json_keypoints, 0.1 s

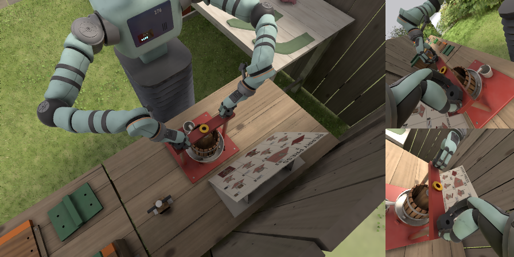R 512 -175 268, 0 0 -100, 67 74 0, 31, tips 11 18 104, 19 61 105, 3 62 105. L 511 55 267, 0 0 -100, 2 100 0, 32, tips 13 -18 104, 18 -62 106, 3 -62 105. Base. Camera 789 -262 966, -38 21 -90, 57 82 -5
{"right": {"points": [511.9, -174.6, 387.5, 494.3, -194.0, 267.6, 528.7, -156.0, 267.4], "thumb": [11.0, 17.7, 104.3], "index": [18.7, 61.5, 105.5], "middle": [2.9, 61.5, 105.1]}, "left": {"points": [511.4, 54.8, 387.4, 511.8, 81.3, 267.5, 510.5, 29.3, 267.2], "thumb": [13.3, -17.5, 104.5], "index": [17.8, -62.3, 105.6], "middle": [3.3, -61.9, 105.3]}, "base": [0.0, 0.0, 0.000]}

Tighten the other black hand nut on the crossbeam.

{"right": {"points": [512.0, -174.3, 386.8, 494.0, -180.9, 266.9, 528.8, -168.0, 266.7], "thumb": [14.0, 23.7, 103.3], "index": [17.7, 55.5, 104.5], "middle": [3.9, 59.5, 105.1]}, "left": {"points": [511.8, 54.9, 386.9, 513.4, 73.2, 266.9, 509.3, 36.8, 266.9], "thumb": [13.3, -35.5, 99.5], "index": [17.7, -47.5, 102.5], "middle": [3.3, -54.8, 103.2]}, "base": [0.0, 0.1, 0.000]}
